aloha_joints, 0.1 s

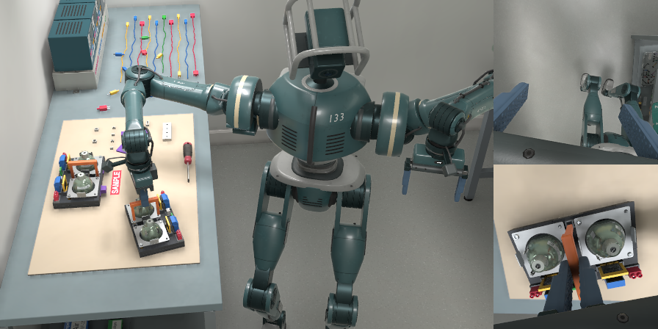R joints 44 99 -42 118 -83 90 79, 322 -442 117, 0 1 -100, -84 -54 0, 10. L joints -12 128 36 104 131 -97 33, 366 316 323, 0 0 -100, 0 -100 0, 110. Torso joints 366. Base. Camera 1626 165 1339, -77 -18 -61, -22 97 -1
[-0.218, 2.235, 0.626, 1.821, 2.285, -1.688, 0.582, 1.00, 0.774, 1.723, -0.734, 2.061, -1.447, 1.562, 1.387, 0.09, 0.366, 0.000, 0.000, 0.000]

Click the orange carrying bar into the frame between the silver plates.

[-0.218, 2.234, 0.626, 1.821, 2.285, -1.688, 0.582, 1.00, 0.759, 1.722, -0.757, 2.064, -1.463, 1.526, 1.386, 0.00, 0.366, 0.000, 0.000, 0.000]
